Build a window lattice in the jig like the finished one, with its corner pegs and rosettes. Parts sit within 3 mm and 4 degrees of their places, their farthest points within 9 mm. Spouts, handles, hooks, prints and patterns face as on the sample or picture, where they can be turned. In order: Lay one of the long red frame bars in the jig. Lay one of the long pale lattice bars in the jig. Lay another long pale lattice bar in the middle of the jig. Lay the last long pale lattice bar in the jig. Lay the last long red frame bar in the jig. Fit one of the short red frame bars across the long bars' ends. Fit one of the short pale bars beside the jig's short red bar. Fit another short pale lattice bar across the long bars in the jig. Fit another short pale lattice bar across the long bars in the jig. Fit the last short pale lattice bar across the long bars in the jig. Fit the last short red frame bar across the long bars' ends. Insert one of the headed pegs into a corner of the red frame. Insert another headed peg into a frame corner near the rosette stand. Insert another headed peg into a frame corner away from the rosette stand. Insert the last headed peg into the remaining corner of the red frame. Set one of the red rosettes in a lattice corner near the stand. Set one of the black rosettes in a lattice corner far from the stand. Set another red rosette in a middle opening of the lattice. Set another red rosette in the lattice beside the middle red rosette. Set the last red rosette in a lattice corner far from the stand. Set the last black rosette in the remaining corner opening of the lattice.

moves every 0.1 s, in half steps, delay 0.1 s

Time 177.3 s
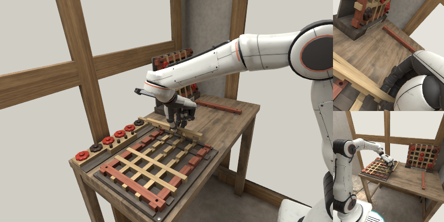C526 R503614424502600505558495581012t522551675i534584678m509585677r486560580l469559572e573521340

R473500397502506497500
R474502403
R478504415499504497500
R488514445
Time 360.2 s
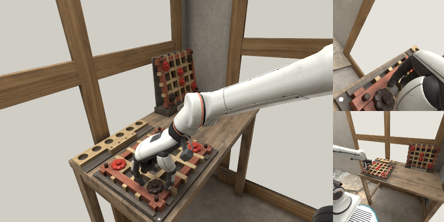C526 R483619358500600500403500526040t521527676i521614678m509564589r486561579l468559572e585514288

R502464501t500498500i500497500m500499505r500499502l501498503
R502462501500502500500i500495500m500498510r500497509l501499505
R502472501m500498512r500498506l501498505
Rm500499510r500496506l502497505
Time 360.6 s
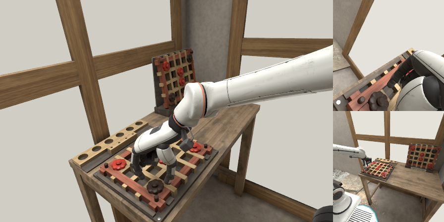C526 R484613358500600500404500527039t521525676i521609678m509562598r486559586l468558577e587515286

R500496500i501499500m500500506r500497505l502497505
Rm500500504
Rr500500503
R500506500500502500500r500501502l500500502
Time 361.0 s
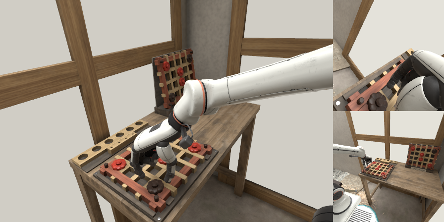C526 R484612358500600500404500527039t521525676i521609678m509561605r486556591l470555582e587515286

R500520500500508500500r500501502l500500502
R500526500500508500500r500501502
R500524500500506500500r500501502l500501502
R501522498
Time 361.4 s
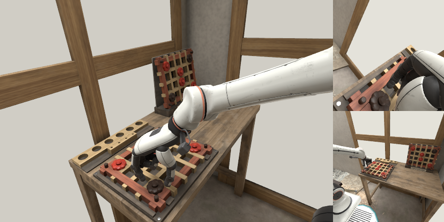C526 R483618358500600500405500532039t521525676i521609678m509561605r486557593l469555584e587515287

R501518498
R500512500
hold
hold
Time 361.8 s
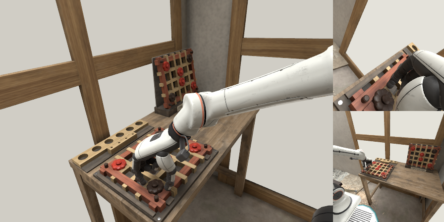C526 R483620358500600500405500532039t521525676i521609678m509561605r486557594l469555585e586515288

hold
Rt501506500i500495500
Rt501511500i500489500
Rt500512500i500488500
Rt500511500i500488500
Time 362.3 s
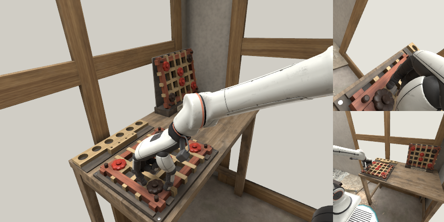C526 R483620358500600500405500532029t522532677i521602678m509561605r486557594l469555585e586515287

Rt500508498i501491498m500500499r500500498l501500498
Rt502519495i503480495m500500496r500500496l501501496
Rt503529492i504471491m500499495
Rm500500495r500500496l501501496
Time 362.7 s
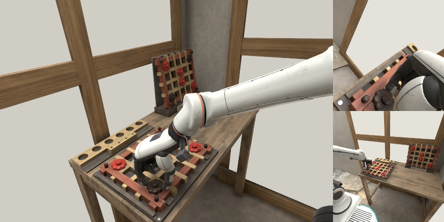C526 R483620358500600500405500532027t522532676i522600678m509561602r486558591l470556581e586515287

Rt502531492i503471492m500500495r500500496l501501496
Rt502528493i503478494m500500495r500500496
Ri503477493m500500496r499501496l500501497
Rt502529492i503476493m500500496r499501496l500501497
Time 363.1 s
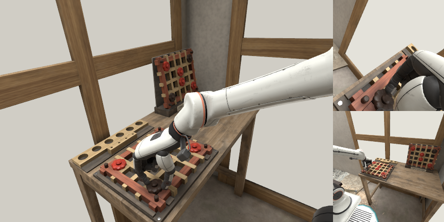C526 R483619358499600500405499532022t522534676i522594677m509561595r486558585l470558577e586515287

Rm500500496r499501496l500501497
hold
Rm500501497r500501497l500501497
R501508503498496499500
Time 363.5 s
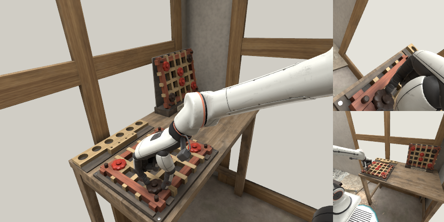C526 R483619358499600500405499532022t521535676i521595677m509562591r486559581l469559573e586515287

R501508503498492499500
R499508502499492497500t502528492m500502498r500502499
R500508500499494497500
R500508500498492499500
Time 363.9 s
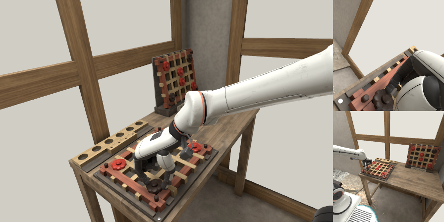C526 R483619358499600500404499527023t523535676i521595677m509564589r486560580l469559572e585514288

R500508500498492499500
R500510500498492499500
R498510499499494497500
R498510499499496497500t498527492r499501499
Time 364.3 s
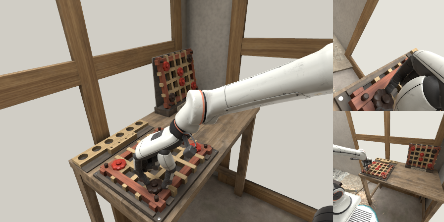C526 R484619358499600501403499522023t524535676i521595677m509564589r486560580l469559572e584514288

hold
hold
R498508499t498521495i503481495
R498506499t499507499i501494499
R498504499t500499500i500501500
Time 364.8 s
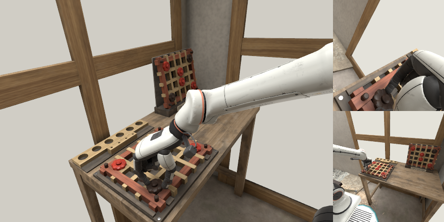C526 R483619358499600501402499522024t524534676i521594677m509564589r485561579l469559572e584514288

R498502499t500499500i500502500
Rt500499500i500503500
Rt500498500i500504500
R500500500t500495500i500508501m500499503r500499502l500499502
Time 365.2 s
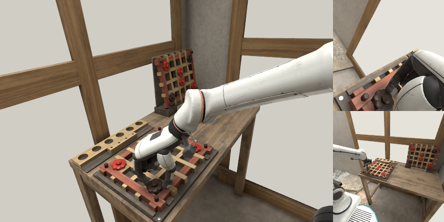C526 R483619358500600500402500521028t524531676i521597677m509564589r485561580l469559572e584514288

R500496500t499493500i500512501m500499508
R500484500t498495500i500512501m500499508r500497508l501497507
R503472499t498498500i500505500m499500509r500498505l501499504
R508470498m499500508r501496506l501498508
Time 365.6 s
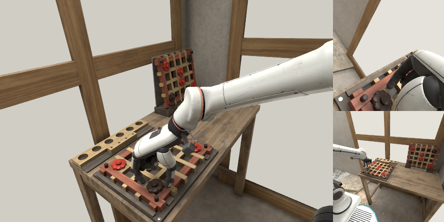C526 R484615358500600500402500521039t522526676i521608678m509563599r486558586l469557578e585515287

R517474496i500498500m500499507r501498505l501499506
R529484495m500499505r500498504
R538494493500502500500r500500503
R538500493r500501502l500500501
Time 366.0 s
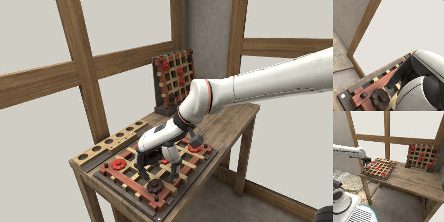C526 R490612356499600500402499522037t521526676i521607678m509562605r486556591l470556584e589516282

R530500493r500501502
R517500496
Rr499501502
hold
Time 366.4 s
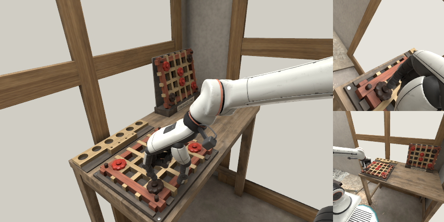C526 R493612356499600500402499522037t521526676i521607678m509562605r486557593l469556584e591517279

hold
R501506503
R501512503498502499500
R501512503
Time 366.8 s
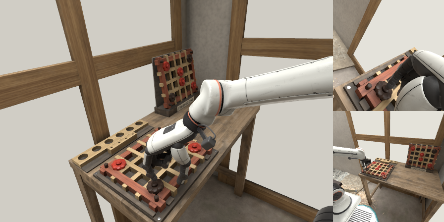C526 R493613356500600500403500523037t521526676i521607678m509562605r486557594l469556584e591516280

R502510501500500500500
R503508499
R503510499
R503512499
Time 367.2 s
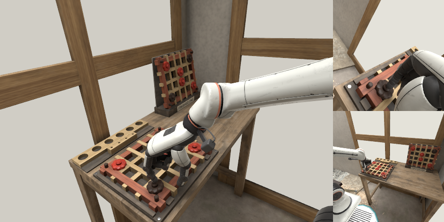C526 R493615356500600500403500523037t521526676i521606678m509562605r486557594l469556584e590516280

R503514499
R504516500i500501501
R504518500
R503522499i500502501
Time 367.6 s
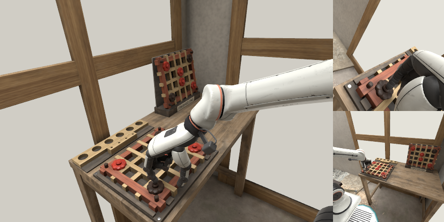C526 R493615356498600500403498523036t521526676i522605678m509562605r486557594l469556584e590516280

R504524498
R506526499
Ri500504501
hold
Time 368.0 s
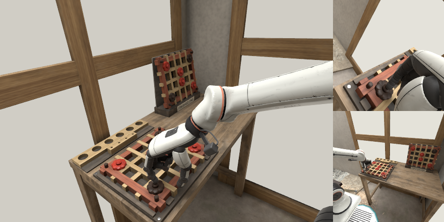C526 R493616356497600501403496523036t521526676i522605677m509562605r486557594l469556584e590516279

R504524498i499504501
R504522498i499505501
R503510499
R500500500t500498500i499508501
R489496502500506493500i499507501
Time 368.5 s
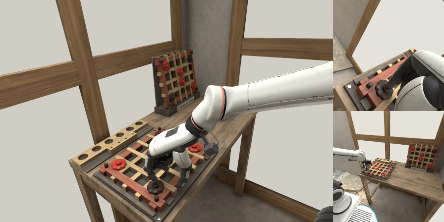C526 R493615356498600500403498523038t521526676i521607678m509562605r486557594l469556584e591517279

R477494507499510494500i500506501
R466500509499514497500i500499500
R460508510500516500500i501496499
R468514506500512500500
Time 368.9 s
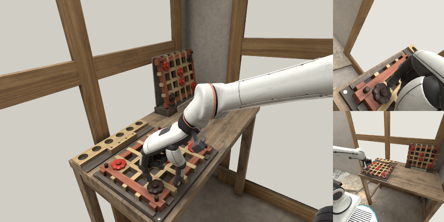C526 R488615357500600499405501531042t521524676i521612679m509562605r486557594l469556584e588515284

R479518503502508501500
R490520501
R500520500502502501500
hold
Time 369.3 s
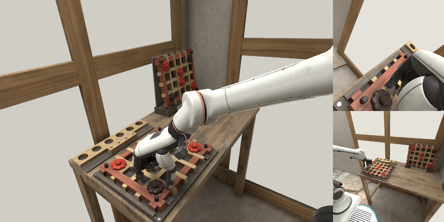C526 R484619358500600500407501536040t521524676i522609678m509562605r486557594l469556584e586515287

hold
R500498500
R500500500t500503500i500498500
Rt500508500i500492500
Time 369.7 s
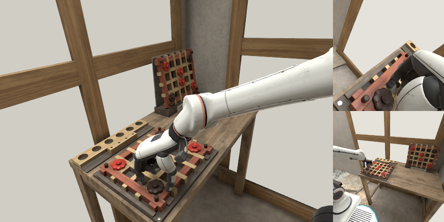C526 R484620358500600500407500536038t521525676i522608678m509562605r486557594l469556584e586515287

Rt500512500i500489500
Rt500511500i500489500
Rt500499500i500499500
Rt501506498i501492498m500500499r500500498l501500499
Rt501516496i502482496m500500496r500500496l501501496
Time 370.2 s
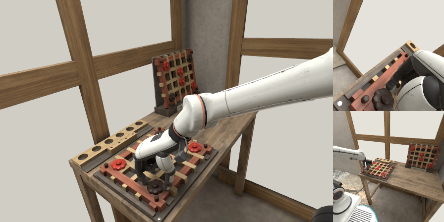C526 R484620358500600500407500536031t521531677i521605678m509562605r486557594l469556584e586515287

Rt502527494i503471493m500500495r500500496
Rt502528493i504469492m500500495r500500496l501501496
Rt502529493i504468492m500500495r500500496l501501497
Rm500500496r500501496l501501497
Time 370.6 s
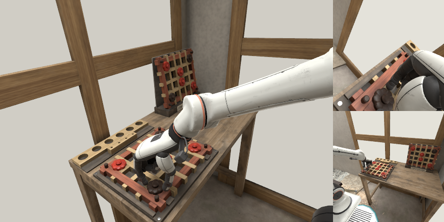C526 R484620358500600500407500536029t522533676i521604678m509562598r486557588l470557579e586515287

Rm500500496r500501496l500501497
Rm500500496r500501496l500501497
Rm500500496r500501496l500501497
R502502501m500500496r500501496l500501497
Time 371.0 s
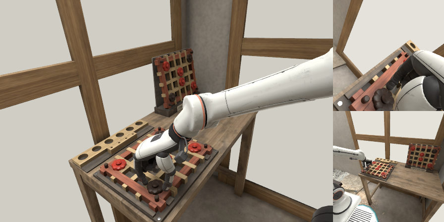C526 R484620358500600500407500536029t522533676i520604678m509562593r486558583l469559575e586515287

R502506501m500501496r500501497l500501497
R502508501
R502510501m500502498r499502498
R502512501
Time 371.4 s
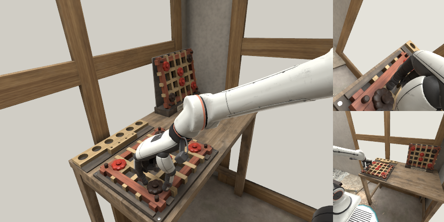C526 R484620358499600500407499536029t522533676i520604678m509563590r486559580l469560573e586515287

R500512500498494499500
R500512500498488499500
R500512500498486499500
R501512498498486499500t498528492r500501499
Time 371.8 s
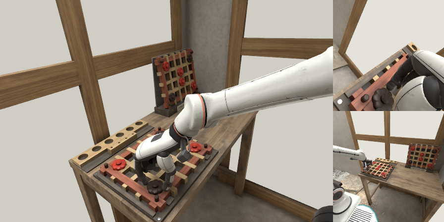C526 R484620359499600500404499530030t525533676i520604678m509564589r485560580l469560572e585514288

R499512497500486500500
R499512497500484500500
R499512494498484499500t496528493
R499510494498486499500t495528493i506468491
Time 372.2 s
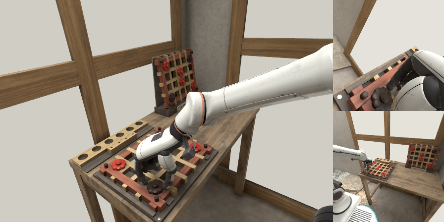C526 R484620359499600501402499521029t525533676i520604678m509564589r486561579l469560572e583514289

R500510493498490499500
R498512492t494528493
hold
hold
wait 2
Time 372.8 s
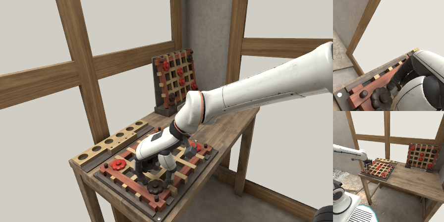C526 R484620359500600501402499520030t524533676i520604678m509564589r486561579l469560572e583514289

Rt495528492
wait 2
Rt495528493
hold
Rl499500500
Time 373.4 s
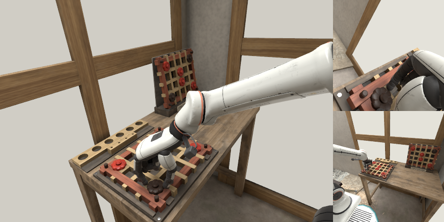C526 R484620359500600501402499520030t522533676i520604678m509564589r486561579l469560572e583514289

Ri506467491r500501500
hold
Rl501500500
hold
